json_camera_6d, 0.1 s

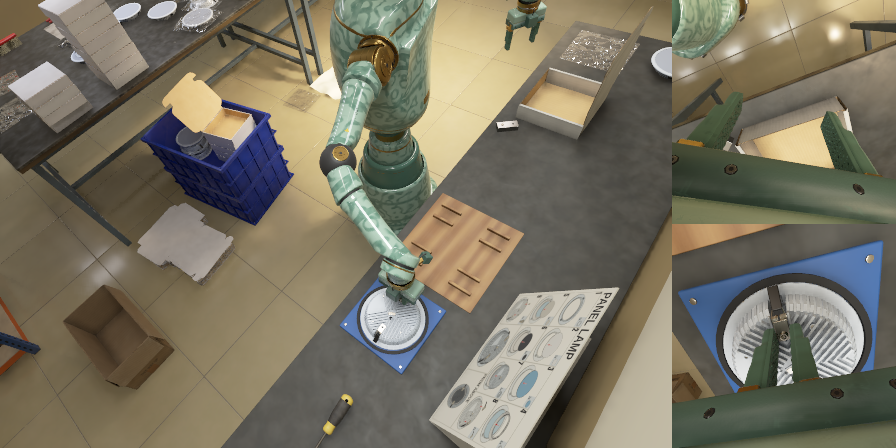R 181 203 1075, 16 54 83, 75 47 -46, 13. L 645 -638 1374, 18 53 83, 95 -31 -1, 80. Base. Camera 1087, -17 -54 -83
{"right": {"position": [0.181, 0.203, 1.075], "rotation": [0.639, -0.694, 0.334, 0.753, 0.475, -0.455], "gripper": 0.013}, "left": {"position": [0.645, -0.638, 1.374], "rotation": [-0.254, -0.787, 0.562, 0.951, -0.310, -0.005], "gripper": 0.080}, "base": [0.000, 0.000, 0.000]}

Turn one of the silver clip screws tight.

{"right": {"position": [0.180, 0.203, 1.075], "rotation": [0.225, -0.833, 0.506, 0.961, 0.104, -0.256], "gripper": 0.013}, "left": {"position": [0.645, -0.639, 1.374], "rotation": [-0.254, -0.787, 0.562, 0.951, -0.310, -0.005], "gripper": 0.080}, "base": [0.000, 0.000, 0.000]}
